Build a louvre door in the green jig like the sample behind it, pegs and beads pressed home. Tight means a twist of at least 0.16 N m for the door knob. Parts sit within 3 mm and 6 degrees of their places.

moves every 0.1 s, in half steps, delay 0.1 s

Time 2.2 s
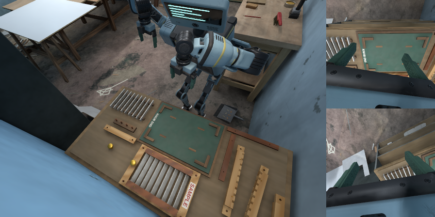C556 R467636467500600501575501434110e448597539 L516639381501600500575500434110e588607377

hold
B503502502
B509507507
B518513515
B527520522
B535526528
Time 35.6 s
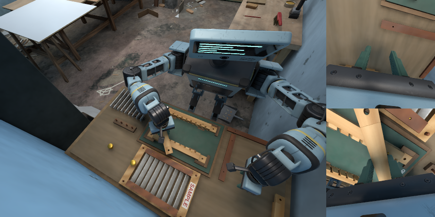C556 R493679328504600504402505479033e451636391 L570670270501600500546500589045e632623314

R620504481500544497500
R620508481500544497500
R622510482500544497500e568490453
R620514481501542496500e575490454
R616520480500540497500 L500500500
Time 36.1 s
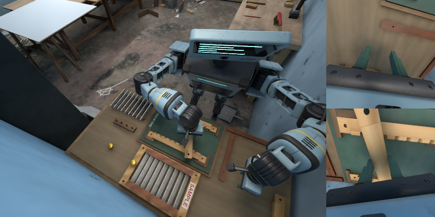C556 R526680323507600501402506520033e468634377 L570670270501600500546500589045e632623314

R597526484500532497500
R569530490500524497500
R538526495498516499500
R514514499
R503502500
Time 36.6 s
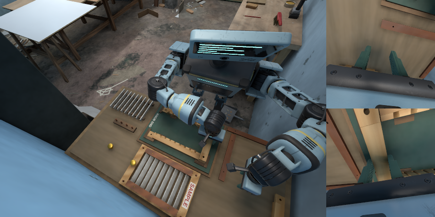C556 R549687320508600499411508545033e484635369 L570670270501600500546500589045e632624314

hold
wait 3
R499504502503500500500
R499508502503502500500
R500510500
R498508499
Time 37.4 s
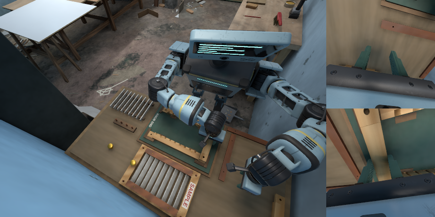C556 R549688320509600500412508546033e484636369 L570670270501600500546500589045e632624314

R498506499
R497502497
R498502496499500502500
R498504499496500502500
R499504502496500502500
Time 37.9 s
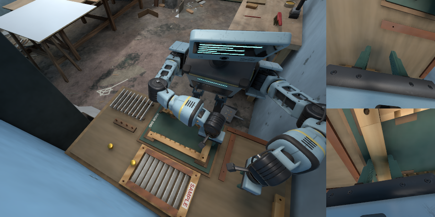C556 R549690320508600500412507546033e484636368 L570670270501600500546500589045e632624314

R496502502500500503500
R497500503505500509500
R499502502507500516500
R500504500505500512500
R500508500
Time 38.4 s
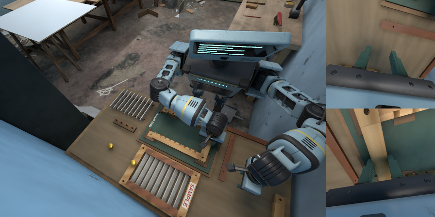C556 R548691320501600501411500546033e487635368 L570670270501600500546500589045e632624314

R500510500
R502510501
R502508501
hold
hold
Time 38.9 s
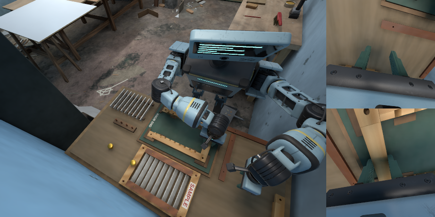C556 R548693320499600501411499546033e488636367 L570670270501600500546500589045e632624314

R500502500501500498510
R500502500501500498508
hold
hold
hold
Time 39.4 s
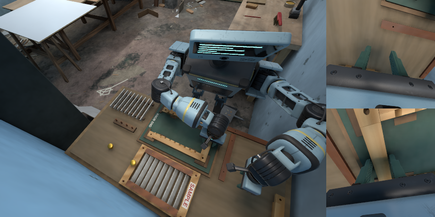C556 R548693320500600502411499546041e488636367 L570670270501600500546500589045e632624314

R500488500
R499472502
R484460510
R462456523
R434460541
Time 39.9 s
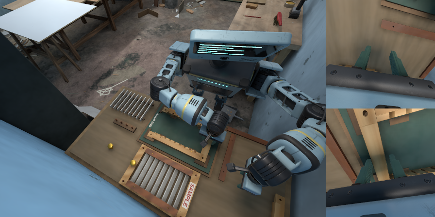C556 R546687321500600502411499546041e487634368 L570670270501600500546500589045e632624314

R410468558
R398478563
R395484566e400492573
R395490566e409494578
R394494568
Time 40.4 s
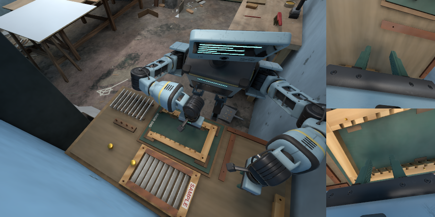C556 R521680337500600501411500546041e463630382 L570670270501600500547500589045e632624314

R393498569
R394500568500500500500
R394504568
R395506566e441520607
R395510566e450520612
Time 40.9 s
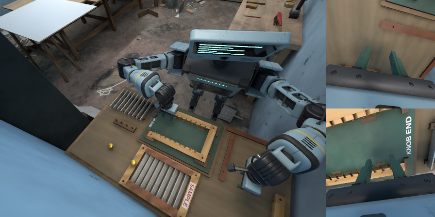C556 R491680355501600501411500546041e441633408 L570670270501600500546500589045e632624314

R395516566e462522611
R396524565500500503500
R402530561
R427536546
R452538530500500500500
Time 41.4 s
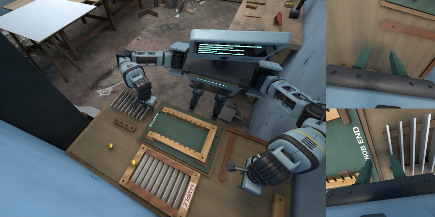C556 R464686372500600501411500546041e431641438 L570670270501600500546500589045e632624314

R478526513
R495510503
hold
hold
R500500500500500500474
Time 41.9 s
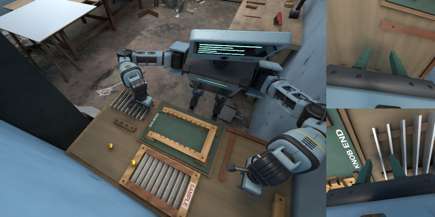C556 R460690375500600501411500546041e430644445 L570670270501600500546500589045e632624314

hold
hold
hold
hold
R500510500
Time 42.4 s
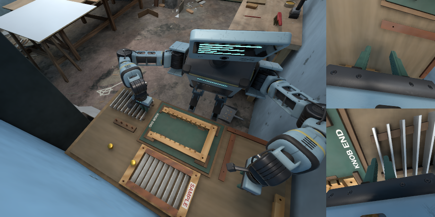C556 R460690375500600501411500546015e430644445 L570670270501600500546500589045e632624314

R500524500
R500528500502500501500
R498524499
R498514499
hold
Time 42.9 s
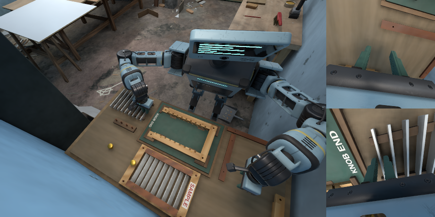C556 R460696375499600501411499546015e430646445 L570670270501600500546500589045e632624314

hold
hold
R500500500500500500484
hold
hold
hold
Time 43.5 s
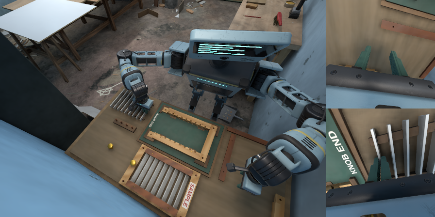C556 R460696375499600501411499546004e430646445 L570670270501600500546500589045e632624314

R500492500
R500476500
R509462495498500499500
R524454484496500492500
R547454466494498485500e503478469
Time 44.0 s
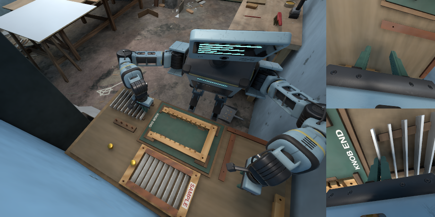C556 R461690374501600500411500546004e430645444 L570670270501600500546500589045e632624314

R572462448493498481500e505478447
R591472435490500478500e508484434
R596480429489500475500e512486429
R599486429488500474500
R600492427486500473500
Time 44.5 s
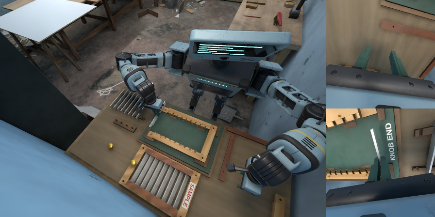C556 R483682358520598493413521544004e432640430 L570670270501600500546500589045e632624314

R599496429488500474500
R599498429488500474500
R602500428486498473500e525512432
R600504427486498473500e528512435
R596508429488500474500e532522433
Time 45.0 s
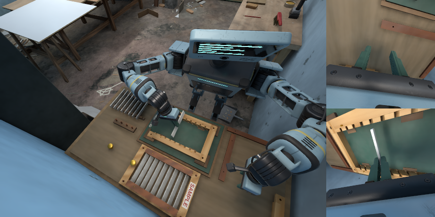C556 R510681339543589483421546540004e438642410 L570670270501600500546500589045e632623314

R593514432488500477500
R583518441490500481500
R563518456492500485500
R537516474495500491500
R515510489
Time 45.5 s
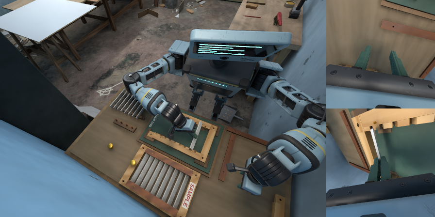C556 R532685325558578477431563535004e447648394 L570670270501600500546500589045e632623314

hold
hold
R499500502
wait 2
R501504498501502498500
R503508500
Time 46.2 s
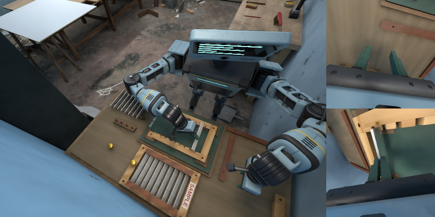C556 R533686324559577476431563535004e448650393 L570670270501600500546500589045e632623314

R506510499
R507508498498500499500
R505508497
R502510494
R502510494499504502500
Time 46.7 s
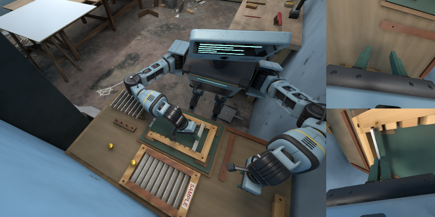C556 R534687323560576475432565535004e448651393 L570670270501600500546500589045e632623314

R503508497496508505500
R504508498496506505500
R507510498
R507512498
R507512498
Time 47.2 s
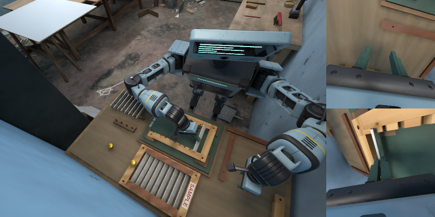C556 R536689322557577471432564536004e449651392 L570670270501600500546500589045e632624314

R505510497
R505510497
R505512497
R505512497
R505510497
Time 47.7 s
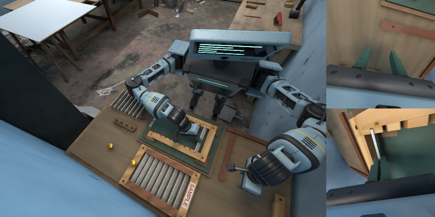C556 R538692322557577471432564536004e450652391 L570670270501600500546500589045e632623314

R504508498
hold
hold
R499502502500500500512
hold
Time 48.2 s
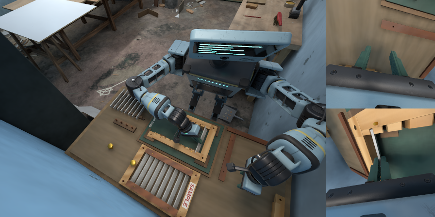C556 R538693321557577471432564536004e450652390 L570670270501600500546500589045e632623314

hold
hold
R498496499
R488482505
R472464515
R452458530503500505500e472470537
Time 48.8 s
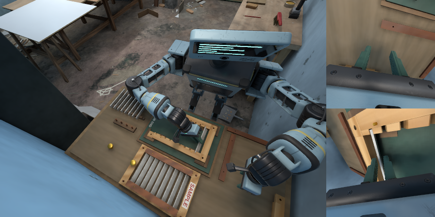C556 R537692322557577471432564536016e450652391 L570670270501600500546500589045e632624314

R433462543507500514500e470460545
R414470556509500518500e464464559
R402478567512500520500
R396488575515500523500
R394486573512498523500
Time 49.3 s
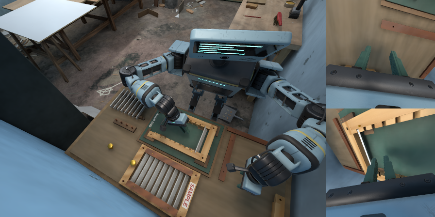C556 R517683334547585476425553540016e440644405 L570671270501600500546500589045e632624314

R393494575514498524500
R393496575514500524500e477482577
R393500575514500524500
R393504575514500524500
R392510576515500526500
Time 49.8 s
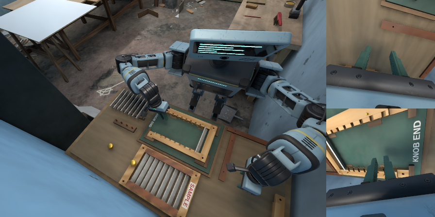C556 R488680354527595486416531544016e432640426 L570670270501600500546500589045e632623314

R392512576515500526500
R394520573514500524500
R401528568512500523500
R424536554510500516500
R452538533508498512500
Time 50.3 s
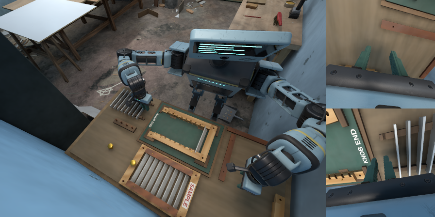C556 R460685374506600497412506546016e430644446 L570670270501600500546500589045e632623314

R474526515
R492510504502500504500
hold
hold
R500512500e502496504
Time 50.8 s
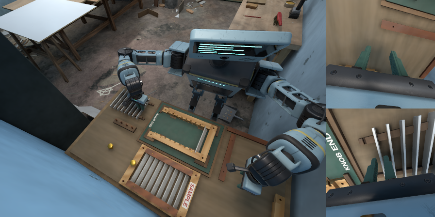C556 R453690378500600501411499546016e430646451 L570670270501600500546500589045e632623314

R500526500
R500528500
R500522500
R500514500
hold
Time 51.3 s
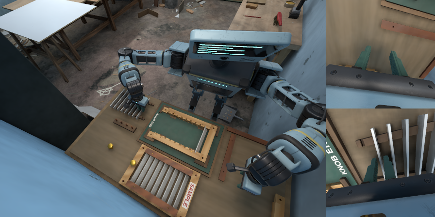C556 R453696379500600501411499546016e430647451 L570670270501600500546500589045e632624314

hold
hold
R500498500500500500484
hold
hold
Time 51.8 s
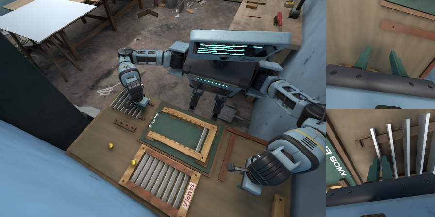C556 R453696378500600501411499546004e430647451 L570670270501600500546500589045e632624314

hold
R500492500
R500476500
R509462492497500497500
R525454482496500492500
R548456464494500485500
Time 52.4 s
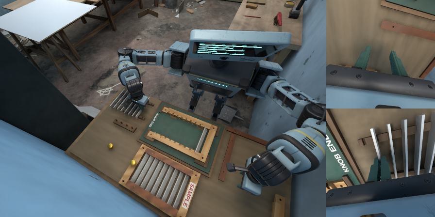C556 R454691378501600500411501546004e430646451 L570670270501600500546500589045e632624314

R575462445493500481500
R592472434490498478500e504476436
R599480429488498477500
R600486430488500474500
R600492430489500473500
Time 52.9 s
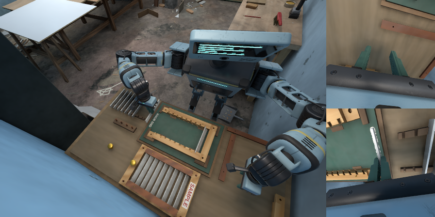C556 R474682363518598493413519544004e431641436 L570670270501600500546500589045e632624314

R600496427486500473500
R600498427486500473500e515506435
R600502430488500474500e520506433
R600506430488500474500
R597508430489500475500
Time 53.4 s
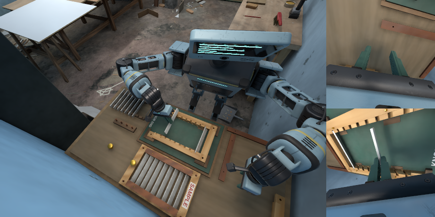C556 R502681345541590483420544541004e435642417 L570670270501600500546500589045e632623314

R593514432489500475500
R582518443490500481500
R560520459492500485500
R536516475495500491500
R515508489
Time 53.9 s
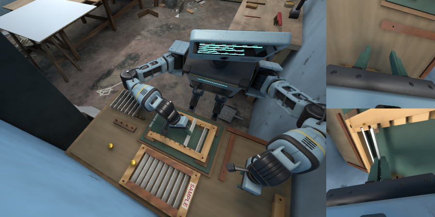C556 R525685329558578477431562536004e443648400 L570670270501600500546500589045e632624314

hold
hold
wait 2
R500504500
R503506500498500499500
R504508498
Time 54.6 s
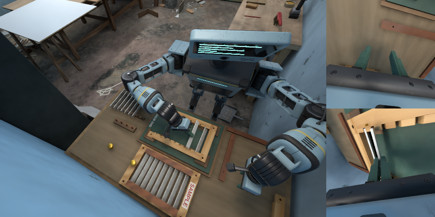C556 R527686328559577476432564536004e444650399 L570670270501600500546500589045e632624314

R505508497
R505508497501500498500
R504508495
R501508496499502502500e503494497
R501508496495506503500e500490500
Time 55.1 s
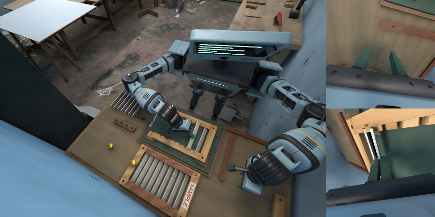C556 R528688327560576475432565535004e444651398 L570670270501600500546500589045e632624314

R503508497495506503500e500494500
R507510498e503498497
R507510498
R507512498
R505510497
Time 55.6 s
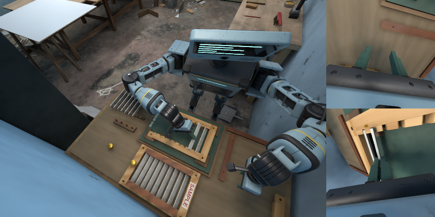C556 R530690326558576471432565535004e444650398 L570670270501600500547500589045e632623314

R505510497
R505510497
R505510497
R505510497
R504510498
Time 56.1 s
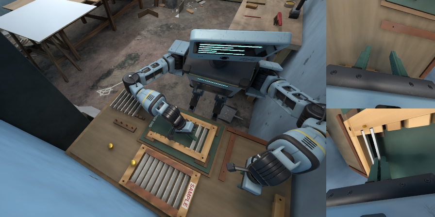C556 R532692325558576471432565535004e445651396 L570670270501600500546500589045e632624314

R501506498
hold
hold
R500500500500500500500
hold
hold
hold
R500500500500500500512
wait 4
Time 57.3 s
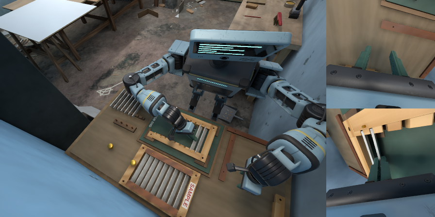C556 R532693325558576471433565535004e446651396 L570670270501600500546500589045e632624314

hold
R495494503
R481476510
R463462519502500504500
R442460535505500509500
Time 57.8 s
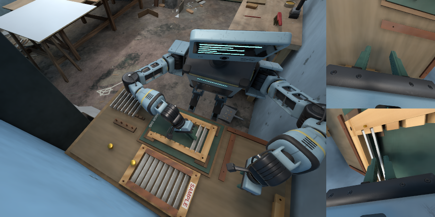C556 R529689326558576471432565535016e445651397 L570670270501600500546500589045e632624314

R425466549508500515500
R409474562510500519500
R398482569512500523500e467472574
R393486572512498523500e473476576
R393492575514498524500e476482579
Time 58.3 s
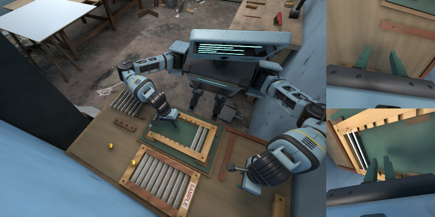C556 R506682341544587477423550540016e436644413 L570670270501600500547500589045e632623314

R392496576514500524500e481488576
R392500576515500526500e483496577
R390500575515500526500e488494573
R392508576515500526500
R393510575514500524500
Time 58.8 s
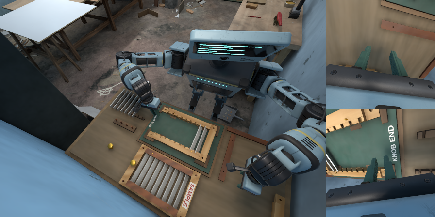C556 R476681361523597488414526544016e431641434 L570670270501600500546500589045e632624314

R393516575514500524500
R394522573512500523500
R406530565512500520500
R433538546510500516500
R461536525507500511500
